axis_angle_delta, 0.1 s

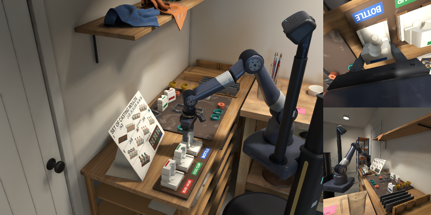R 293 449 102, 1 -1 -100, -49 87 -2, 74. Base. Camera -743 1324 1050, 72 -49 -50, -57 -82 -1

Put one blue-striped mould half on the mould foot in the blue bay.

position: 0.1 -0.1 -0.3; rotation: 0.91 0.42 -0.02 0.9; gripper: 6.4
